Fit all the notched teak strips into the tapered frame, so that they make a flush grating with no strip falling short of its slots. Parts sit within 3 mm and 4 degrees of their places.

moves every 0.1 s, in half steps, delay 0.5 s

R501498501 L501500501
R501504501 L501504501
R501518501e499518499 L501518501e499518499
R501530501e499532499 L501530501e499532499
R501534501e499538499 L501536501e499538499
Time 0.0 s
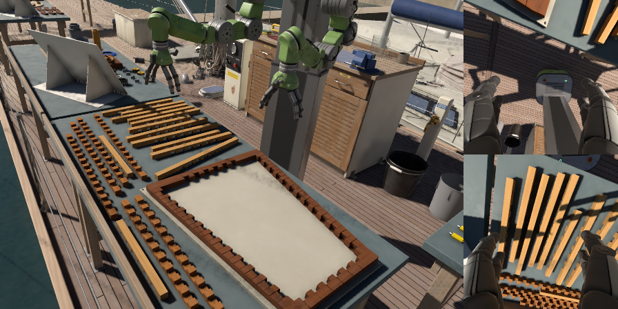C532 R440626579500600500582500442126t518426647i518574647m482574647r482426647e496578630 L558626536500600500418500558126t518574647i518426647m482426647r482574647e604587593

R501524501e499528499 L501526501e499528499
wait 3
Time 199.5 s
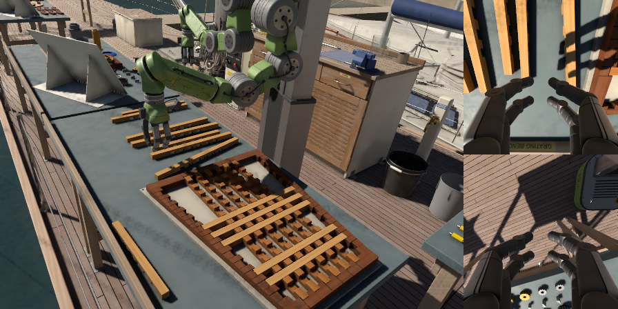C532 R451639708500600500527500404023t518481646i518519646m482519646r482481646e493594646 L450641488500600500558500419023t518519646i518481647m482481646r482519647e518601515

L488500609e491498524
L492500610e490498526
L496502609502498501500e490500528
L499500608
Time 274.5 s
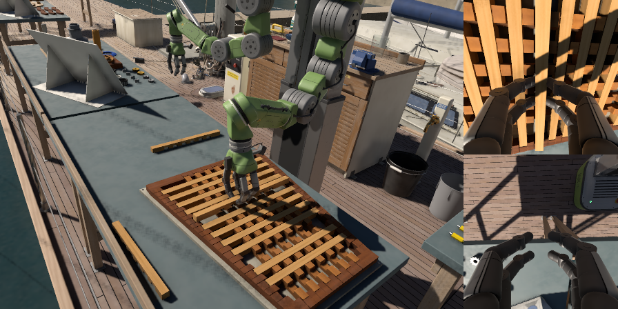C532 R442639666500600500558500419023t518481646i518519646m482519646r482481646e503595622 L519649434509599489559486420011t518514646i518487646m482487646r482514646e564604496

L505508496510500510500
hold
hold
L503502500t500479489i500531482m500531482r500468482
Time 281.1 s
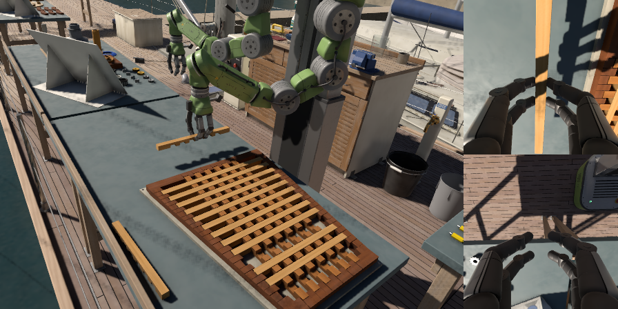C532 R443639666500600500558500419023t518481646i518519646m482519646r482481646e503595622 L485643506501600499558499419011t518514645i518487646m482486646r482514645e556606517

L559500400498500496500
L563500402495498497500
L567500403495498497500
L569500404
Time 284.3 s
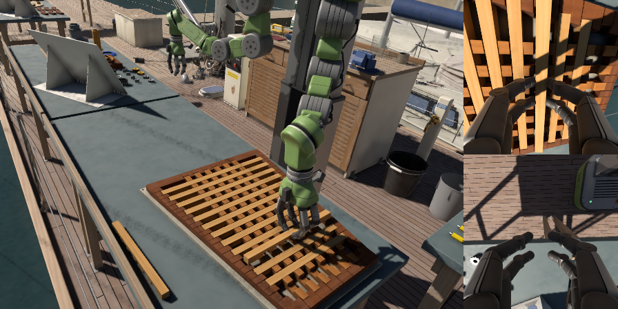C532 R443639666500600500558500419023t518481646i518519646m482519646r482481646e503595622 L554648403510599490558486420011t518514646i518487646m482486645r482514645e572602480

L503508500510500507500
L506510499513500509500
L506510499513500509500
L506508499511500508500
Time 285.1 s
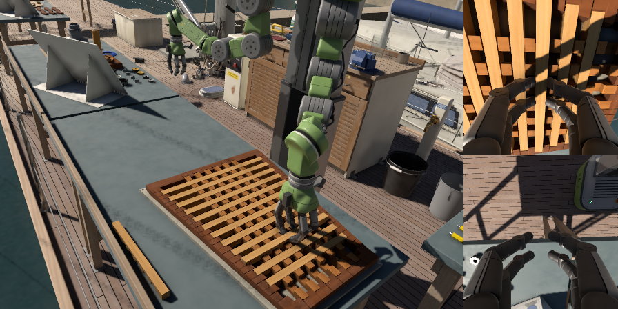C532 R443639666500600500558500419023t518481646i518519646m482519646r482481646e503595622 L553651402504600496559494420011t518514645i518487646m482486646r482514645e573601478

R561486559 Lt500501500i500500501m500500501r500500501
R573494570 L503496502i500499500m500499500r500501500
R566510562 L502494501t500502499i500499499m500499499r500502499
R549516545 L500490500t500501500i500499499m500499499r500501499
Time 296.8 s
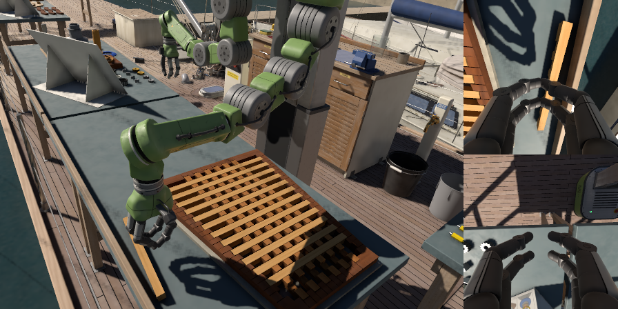C532 R436639655500600500558500419023t518481646i518519646m482519646r482481646e485595599 L468645385500600500422500437000t518505642i518495642m482495642r482505643e519584442

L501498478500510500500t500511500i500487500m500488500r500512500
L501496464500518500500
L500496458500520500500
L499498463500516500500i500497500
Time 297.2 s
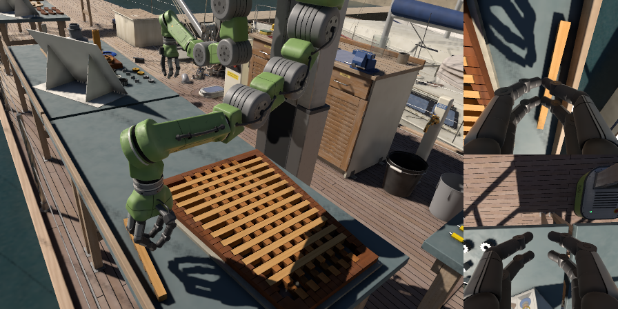C532 R436639655500600500558500419023t518481646i518519646m482519646r482481646e485595599 L468645385500600500422500437000t518509646i518493646m482492646r482507646e519584443

L501498478499510502500
hold
hold
hold
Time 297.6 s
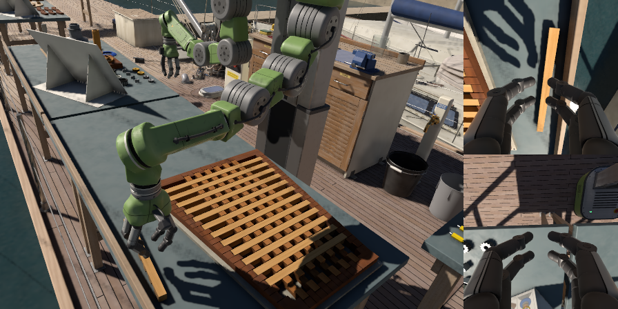C532 R436639655500600500558500419023t518481646i518519646m482519646r482481646e485595599 L467644381500600500418500442019t518518646i518483646m482484647r482517647e517580439

hold
hold
hold
hold
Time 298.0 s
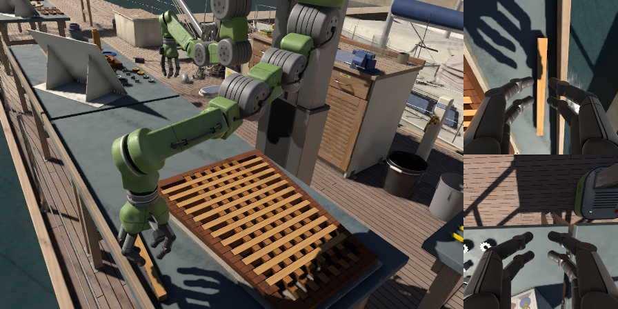C532 R436639655500600500558500419023t518481646i518519646m482519646r482481646e485595599 L467644375500600500414500449023t518520646i518481647m482481647r482519647e516575435

L503498502
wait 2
L496502509498500506500
L492506519494500513500
L490510527490500517500
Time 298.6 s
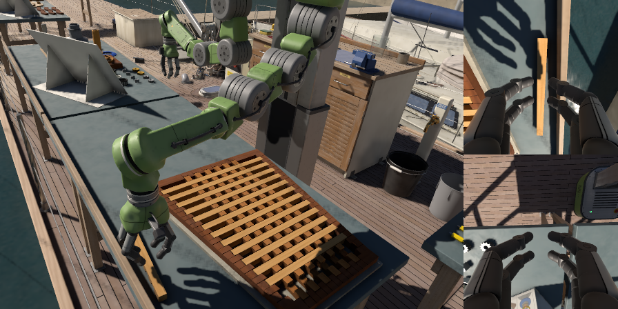C532 R436639655500600500558500419023t518481646i518519646m482519646r482481646e485595599 L467644375500600500414500449023t518520646i518481647m482481647r482519647e516575435

L487512535488500521500
L480516545489500519500
L476520551492500514500
L479526539
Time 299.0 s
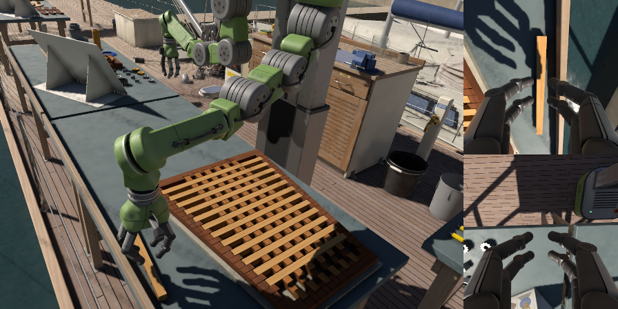C532 R436639655500600500558500419023t518481646i518519646m482519646r482481646e485595599 L466645376497600499414497449023t518520646i518481647m482481647r482519647e516577436

L488530521
L495530507
L500526503499500502500
L503514500499500502500
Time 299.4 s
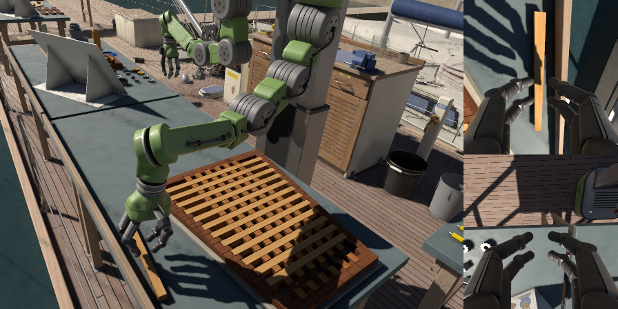C532 R436639655500600500558500419023t518481646i518519646m482519646r482481646e485595599 L462648384484598491415482450023t518520646i518481647m482481647r482519647e522591446

L504504501
L508498503
L513498506
L513498506
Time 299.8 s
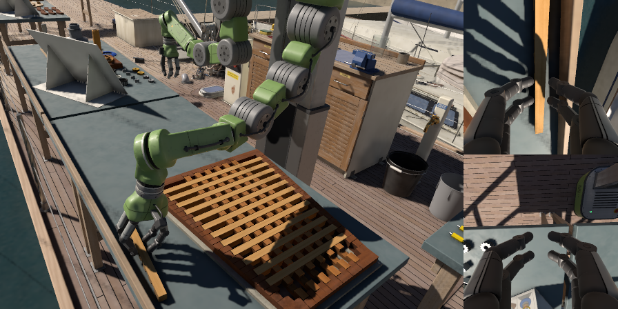C532 R436639655500600500558500419023t518481646i518519646m482519646r482481646e485595599 L459653388483598490416480450023t518520646i518481647m482481647r482519647e523596451

L513500506501500498500
L508500503507500490500
L501500498511500481500
L495498497515500476500
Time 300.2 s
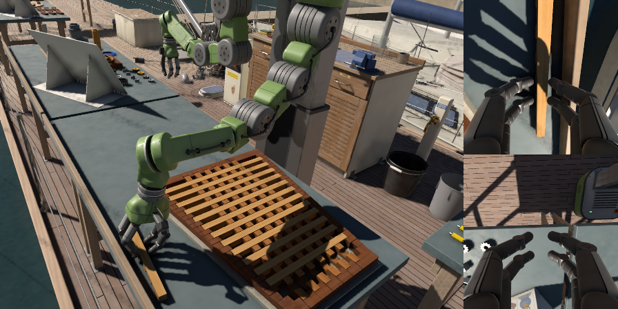C532 R436639655500600500558500419023t518481646i518519646m482519646r482481646e485595599 L460655389482598490416479450023t518520646i518481647m482481647r482519647e524597451

L495500497515500476500t500498500i500503500m500503500r500497500
L498498499509500484500t500495500i500505500m500505500r500495500
L502498501m500505500r500495500
Lt500496500i500505500m500505500r500495500
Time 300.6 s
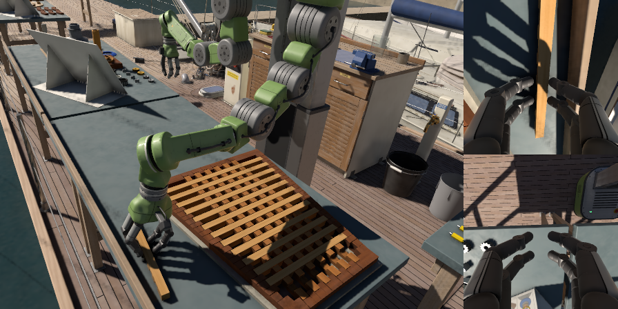C532 R436639655500600500558500419023t518481646i518519646m482519646r482481646e485595599 L462655390487599493415485449023t518520646i518481647m482481647r482519647e524597451

Lt501500500i500501500m500502500r500498500
Lt500490496i500516493m500516493r500484493
L503498500t500479490i500529484m500530484r500470484
L501488498t500473485i500537477m500538476r500461476
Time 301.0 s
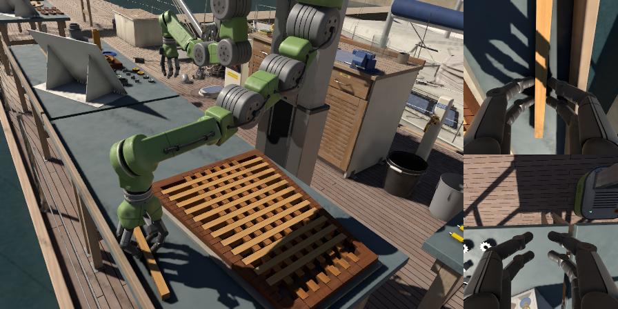C532 R436639655500600500558500419023t518481646i518519646m482519646r482481646e485595599 L461655389500600500414500449019t518518646i518483647m482482647r482517647e515585444

L503474500r500462476
L503462500r500463477
L502456501
L503460500
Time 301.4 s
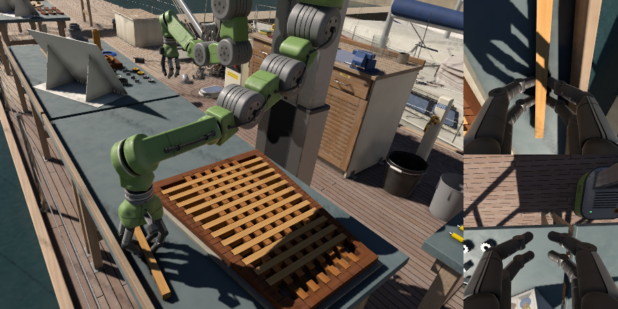C532 R436639655500600500558500419023t518481646i518519646m482519646r482481646e485595599 L461655390500600500414501449013t518515646i518486646m482486646r482515647e515585444

L503468502
L504482501
hold
hold
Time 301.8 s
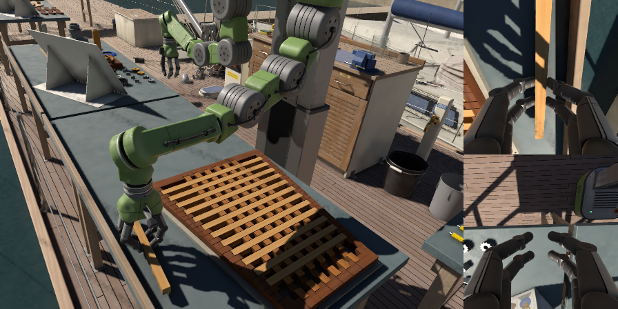C532 R436639655500600500558500419023t518481646i518519646m482519646r482481646e485595599 L461650389500600500414500449011t518514645i518486646m482486646r482513646e515585444

hold
L520496497499492502500
L539492493499482502500
L561490490499472502500
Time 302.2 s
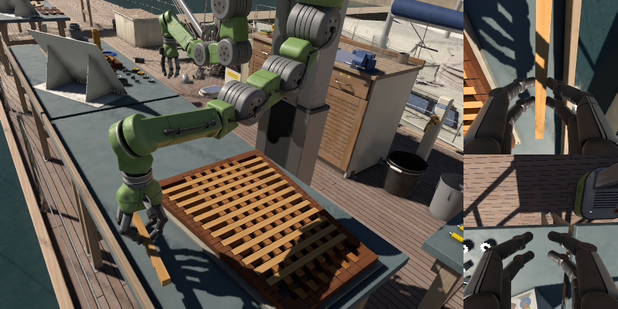C532 R436639655500600500558500419023t518481646i518519646m482519646r482481646e485595599 L461645390500600500414500449011t518514645i518486646m482486646r482513646e515583444

L574488489500466503500
L581490486499462502500
L582490485499462502500
L581494486499462502500
L581496486499462502500
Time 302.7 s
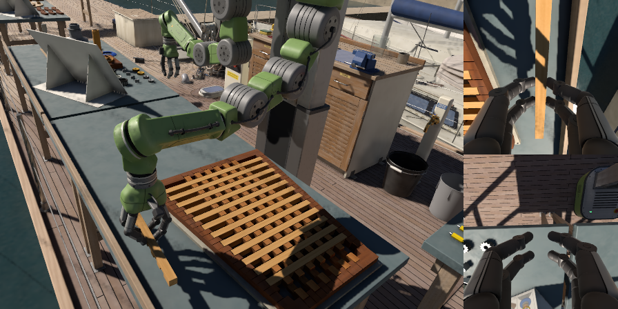C532 R436639655500600500558500419023t518481646i518519646m482519646r482481646e485595599 L465644389500600500417500444011t518514645i518486646m482486646r482513646e518585445

L580498488499462502500
L581498486497462500500
L580498488497462500500
L580498488497462500500
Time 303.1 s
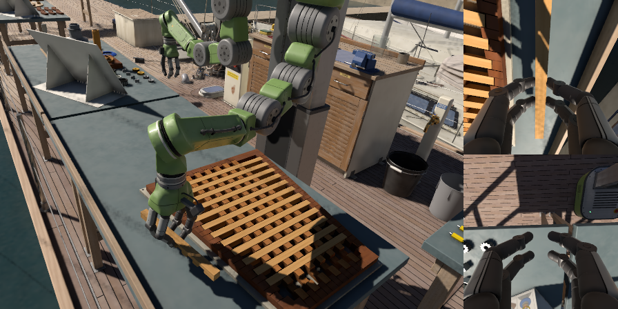C532 R436639655500600500558500419023t518481646i518519646m482519646r482481646e485595599 L480642386498600498435497424011t518514645i518486646m482486646r482513646e528591447

L581500489497462500500
L581502489497462500500
L581500489497462500500
L580500488497464500500
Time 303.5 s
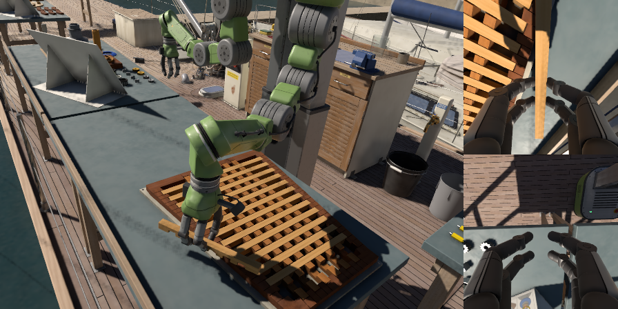C532 R436639655500600500558500419023t518481646i518519646m482519646r482481646e485595599 L497642383497600496458495409011t518514645i518486646m482486646r482513646e537596450

L580502491498464499500
L580504491498462499500
L580504491497462498500
L580506491496462499500
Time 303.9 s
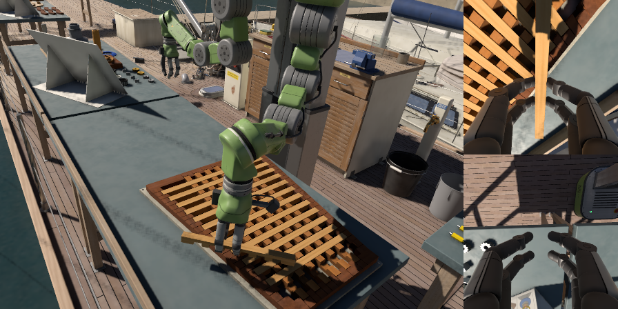C532 R436639655500600500558500419023t518481646i518519646m482519646r482481646e485595599 L513642381497600493485493401011t518514645i518486646m482486646r482513646e545600453

L580508491496462499500
L581508494497462498500
L581510494497462498500
L576512493498464499500
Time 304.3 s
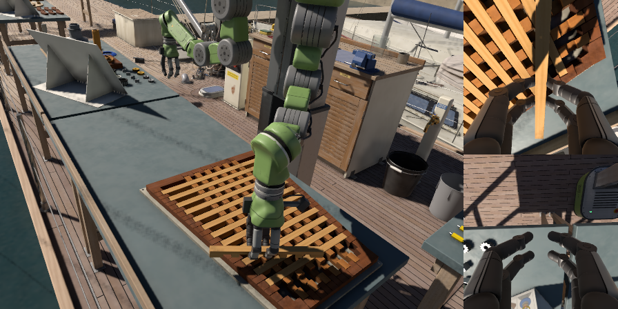C532 R436639655500600500558500419023t518481646i518519646m482519646r482481646e485595599 L528642379499600491508491401011t518514645i518486646m482486646r482513646e552603454

L563510494498470499500
L548506495498478499500
L526504499498488499500
hold
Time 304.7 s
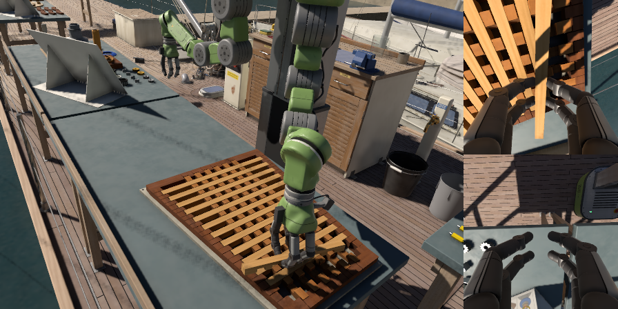C532 R436639655500600500558500419023t518481646i518519646m482519646r482481646e485595599 L545643376502599488535488407011t518514645i518486646m482486646r482513646e557605456

L502498501
hold
L502500501
L502504501
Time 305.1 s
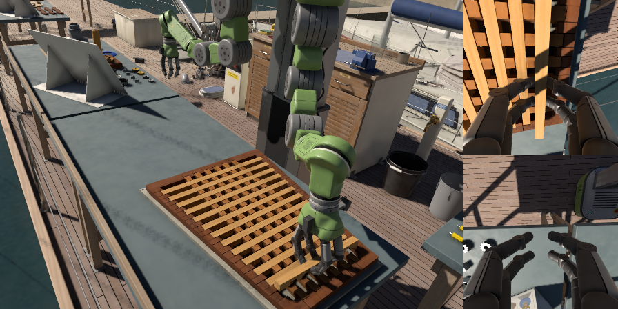C532 R436639655500600500558500419023t518481646i518519646m482519646r482481646e485595599 L559646375505599488556487418011t518514645i518486646m482486646r482513646e561607456

L502508501
L503510500
L503512500
L503508502
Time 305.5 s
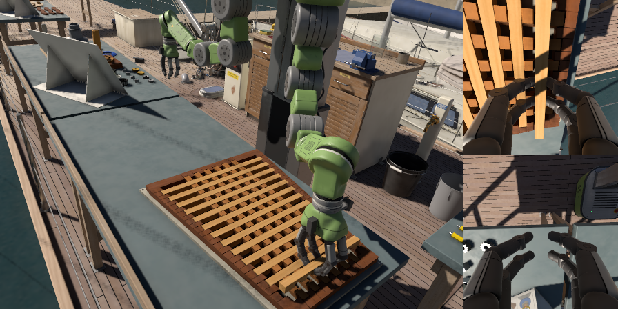C532 R436639655500600500558500419023t518481646i518519646m482519646r482481646e485595599 L561646375506599488559486420011t518514645i518486646m482486646r482513646e561607456

L507504505501500498500
L508502506
L504504505502500497500
L502506504
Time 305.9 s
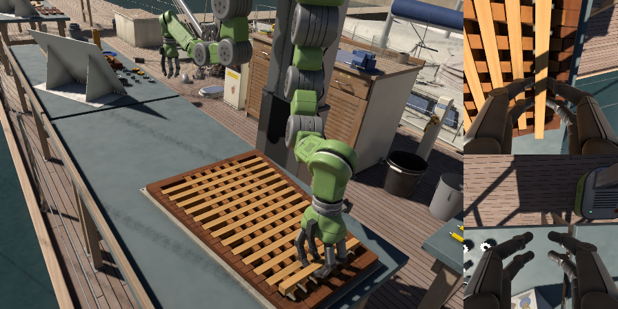C532 R436639655500600500558500419023t518481646i518519646m482519646r482481646e485595599 L561648375506599488559486420011t518514645i518486646m482486646r482513646e561607456

L501506506503500500500
L501506506507500505500
L502508501513500509500
L503512500515498510500
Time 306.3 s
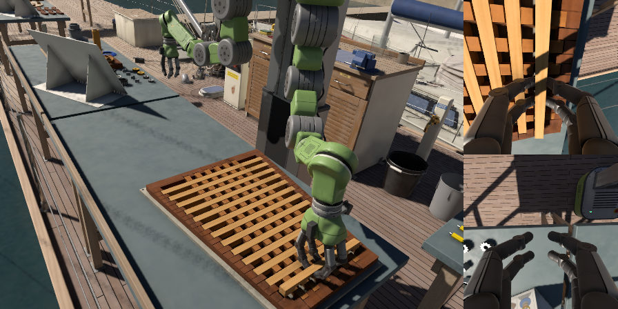C532 R436639655500600500558500419023t518481646i518519646m482519646r482481646e485595599 L562649375507599488559486420011t518514645i518486646m482486646r482513646e561608456

L505512496513498509500
L506508499509500509500
L504502501
hold
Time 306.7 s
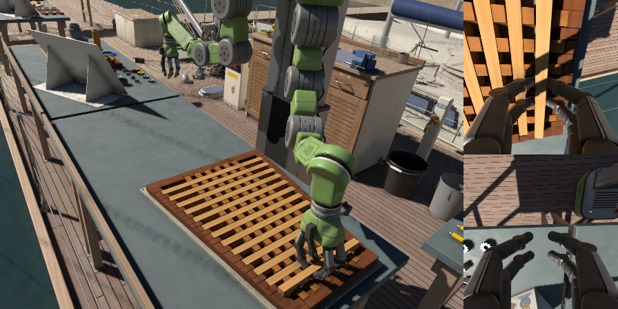C532 R436639655500600500558500419023t518481646i518519646m482519646r482481646e485595599 L561650375506599492558489419011t518514645i518486646m482486646r482513646e561607456

hold
L502502501t500487495i501520492m501520491r501480491
Lt500499500i500501500m500501500r500499500
L503500500t500501500i500499500m500499500r500501500
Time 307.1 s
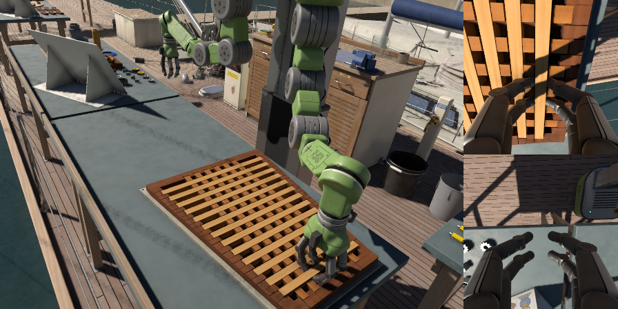C532 R436639655500600500558500419023t518481646i518519646m482519646r482481646e485595599 L562652375500600500559500419011t518514645i518486646m482486646r482513646e563605451

L504500498t500501500i500499500m500499500r500501500
L504498498t500502499i500499499m500499499r500502499
L504492498i500499499m500499499r500503500
L504474498
L509454491t500499500
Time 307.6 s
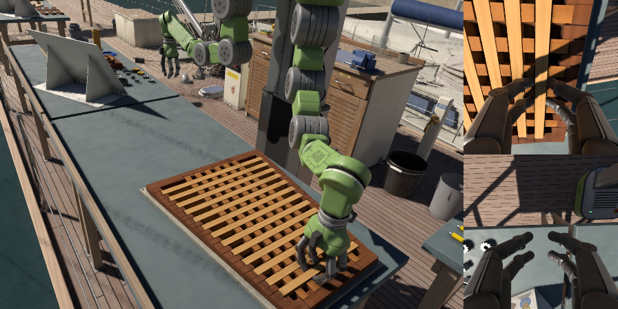C532 R436639655500600500558500419023t518481646i518519646m482519646r482481646e485595599 L562652375500600500559500419013t518514646i518486646m482485646r482514646e563605451

L525448469t500499500
L542454444t500501500i500499500m500499500r500502500
L546474442t500502501i500499501m500499501
L538492453t500503501i500498501r500502500
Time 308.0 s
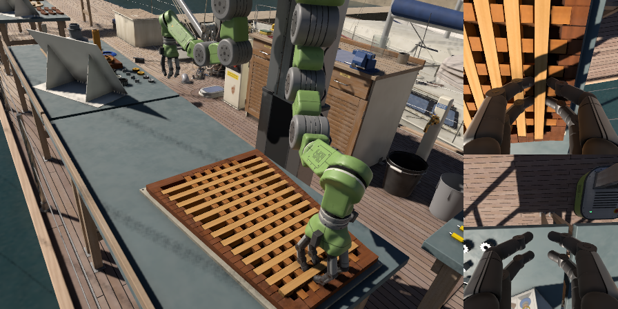C532 R436639655500600500558500419023t518481646i518519646m482519646r482481646e485595599 L562651375500600500559500419019t518517645i518482646m482482646r482516646e563604450

L520500475m500499501
L507498493
hold
hold
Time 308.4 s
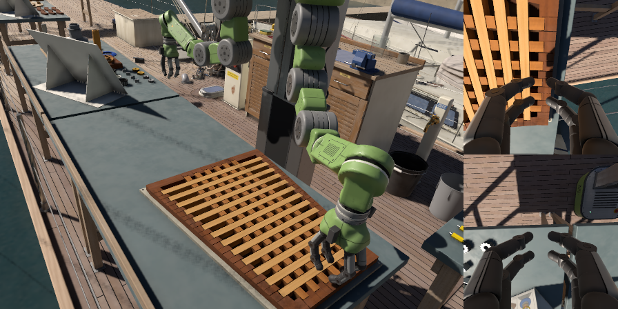C532 R436639655500600500558500419023t518481646i518519646m482519646r482481646e485595599 L566642368500600500559500419018t518516645i518482646m482482646r482517646e565598443

hold
hold
L500500500
hold
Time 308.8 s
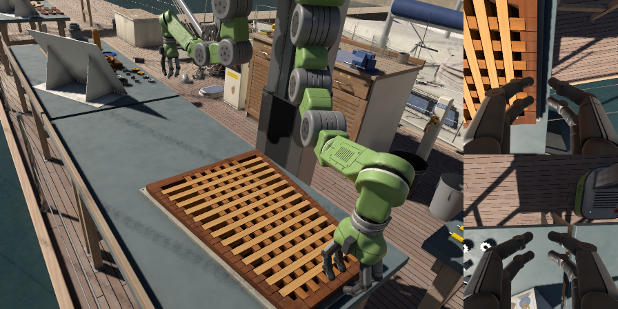C532 R436639655500600500558500419023t518481646i518519646m482519646r482481646e485595599 L571641362500600500559500419022t518519646i518481646m482481647r482519646e567594437

hold
hold
L520490517t500506500i500494500m500494499r500506500
L541482532t500512500i500488500m500488499r500512500
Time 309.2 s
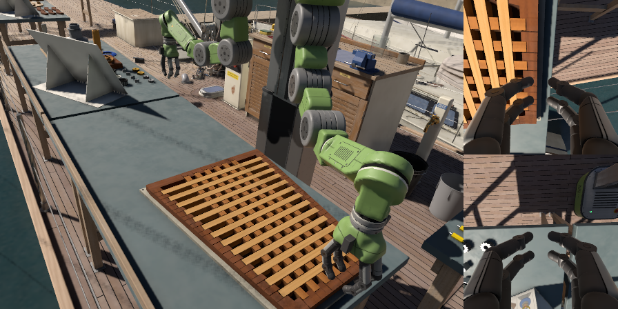C532 R436639655500600500558500419023t518481646i518519646m482519646r482481646e485595599 L571641362500600500559500419022t518519646i518481646m482481647r482519646e567594437

L563476550t500516500i500484500m500483500r500517500
L577472560t500516500i500483500m500483500r500517500
L584472568
L586476569
L586484569m500497500
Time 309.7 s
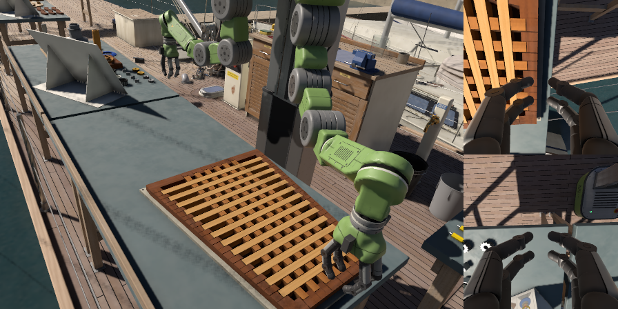C532 R436639655500600500558500419023t518481646i518519646m482519646r482481646e485595599 L572641363500600500559500419025t518520646i518480646m482480647r482520646e567594438

L586492569
L588498570
L587504572
L587508572
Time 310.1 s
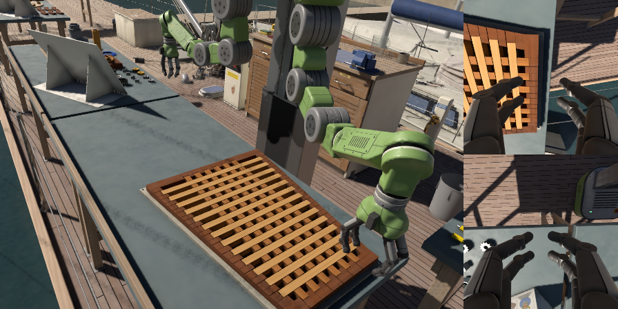C532 R436639655500600500558500419023t518481646i518519646m482519646r482481646e485595599 L587635374500600499559499419061t518539646i518462647m482462646r482538646e573595447

L584510572
L584506572
L584502572
L581488570
